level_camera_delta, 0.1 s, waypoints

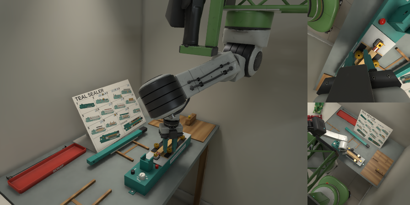R 89 531 767, 0 100 1, -98 0 -20, 30. Base. Camera 617, 1 37 93, 100 -3 0

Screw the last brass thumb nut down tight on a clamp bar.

R500500500500434500500 B500500500
